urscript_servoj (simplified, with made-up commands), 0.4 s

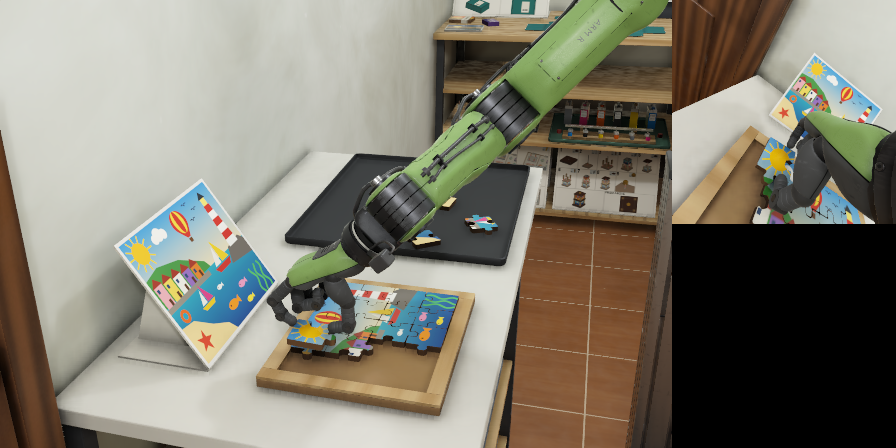R joints 12 42 69 -78 81, 439 -600 51, -1 -7 -100, 2 -100 7, 27, tips 16 19 107, 17 77 108, 7 45 63, -11 43 56. Torso joints 797. Base. Camera 1320 -271 623, -87 -29 -40, -30 95 -3
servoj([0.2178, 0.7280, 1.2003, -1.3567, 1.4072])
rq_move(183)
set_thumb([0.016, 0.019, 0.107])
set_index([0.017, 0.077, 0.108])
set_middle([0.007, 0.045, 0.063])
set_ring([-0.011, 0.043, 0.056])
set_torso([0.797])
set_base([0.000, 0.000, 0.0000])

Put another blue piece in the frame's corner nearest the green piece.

servoj([0.3365, 0.7054, 1.0617, -1.3317, 1.3433])
rq_move(222)
set_thumb([0.015, 0.026, 0.104])
set_index([0.018, 0.067, 0.105])
set_base([0.000, 0.000, -0.0001])
